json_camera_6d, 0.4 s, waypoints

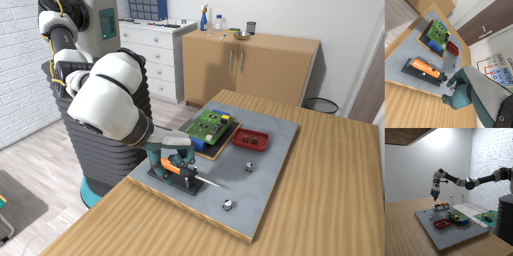R -36 99 502, 19 90 40, 72 -40 56, 12, tips 15 28 124, 15 66 126, 7 44 74, -10 40 66, -21 39 60. Base. Camera 475, -1 -82 -58
{"arm": {"position": [-0.036, 0.099, 0.502], "rotation": [-0.665, -0.181, 0.725, 0.722, -0.405, 0.561], "gripper": 0.012, "thumb": [0.015, 0.028, 0.124], "index": [0.015, 0.066, 0.126], "middle": [0.007, 0.044, 0.074], "ring": [-0.010, 0.040, 0.066], "little": [-0.021, 0.039, 0.060]}, "base": [0.000, 0.000, 0.000]}

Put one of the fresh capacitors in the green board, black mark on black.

{"arm": {"position": [-0.035, 0.099, 0.502], "rotation": [-0.665, -0.181, 0.724, 0.722, -0.405, 0.562], "gripper": 0.012, "thumb": [0.015, 0.028, 0.124], "index": [0.014, 0.066, 0.126], "middle": [0.007, 0.044, 0.073], "ring": [-0.010, 0.040, 0.065], "little": [-0.021, 0.039, 0.060]}, "base": [0.044, -0.007, 0.002]}
